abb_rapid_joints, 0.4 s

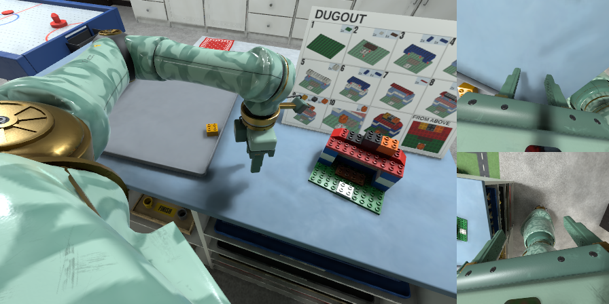R joints 156 75 -97 129 -113 149 -141, 339 -326 295, 0 1 -100, -63 -78 0, 110. L joints 85 61 -74 130 119 -116 71, 428 245 51, 1 0 -100, -56 -83 0, 46. Torso joints 178. Base. Head 50 51. Camera 191 54 444, 41 48 -78, 76 -65 0
T_ROB_R: MoveAbsJ [156.2,75.4,-96.5,128.7,-113.2,149.1,-141.4], vmax, fine, tool0;
T_ROB_R: g_MoveTo 110.0;
T_ROB_L: MoveAbsJ [85.4,61.1,-73.6,129.9,119.3,-115.9,71.3], vmax, fine, tool0;
T_ROB_L: g_MoveTo 46.4;
Set_torso [178.5];
Set_base [0.0,0.0,0.0];
Set_head [49.6,51.1];

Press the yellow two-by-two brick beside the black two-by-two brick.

T_ROB_R: MoveAbsJ [156.2,75.3,-96.5,128.7,-113.2,149.1,-141.3], vmax, fine, tool0;
T_ROB_L: MoveAbsJ [85.4,61.1,-73.5,129.8,119.3,-115.9,71.1], vmax, fine, tool0;
Set_base [2.9,85.5,0.0];
